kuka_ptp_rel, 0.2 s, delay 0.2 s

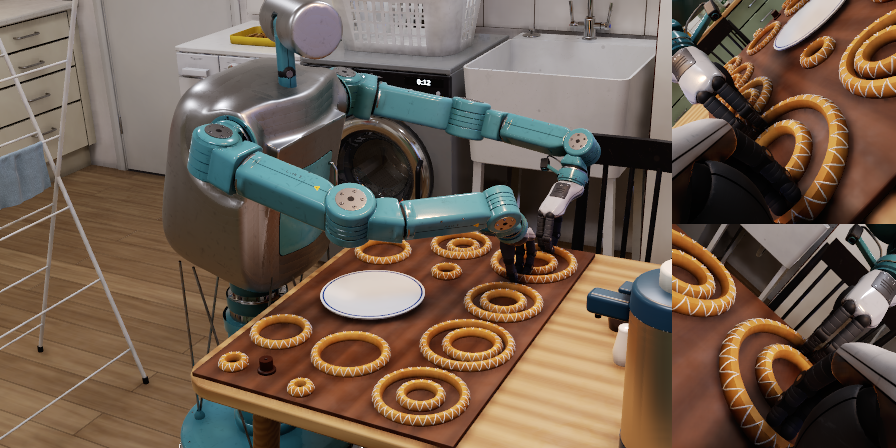R joints 87 3 -71 47 96 -62 -53, 624 54 25, 0 7 -100, 7 99 7, 19, tips 15 30 124, 21 64 126, 4 63 125. L joints 89 28 -72 40 114 -83 -89, 637 216 25, -1 -7 -100, 9 99 -7, 18, tips 16 -30 124, 21 -64 125, 4 -64 125. Torso joints 166. Base. Camera 1227 -1599 881, -49 78 -39, 86 51 -5

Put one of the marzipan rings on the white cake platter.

R: PTP_REL {A1 0.01, A2 -0.05, A3 0.01, A4 -0.11, A5 0.02, A6 -0.02, A7 -0.06}
R: GRIP(10.0)
R: SET_thumb({thumb_x 0.1, thumb_y 4.7, thumb_z 0.4})
R: SET_index({index_x 0.0, index_y -5.6, index_z -0.2})
R: SET_middle({middle_x 0.0, middle_y -5.1, middle_z 0.0})
L: PTP_REL {A1 0.01, A2 -0.06, A3 0.00, A4 -0.14, A5 0.00, A6 -0.03, A7 -0.07}
L: GRIP(10.4)
L: SET_thumb({thumb_x 0.2, thumb_y -5.8, thumb_z -0.1})
L: SET_index({index_x 0.0, index_y 4.2, index_z -0.4})
L: SET_middle({middle_x 0.0, middle_y 4.8, middle_z -0.1})
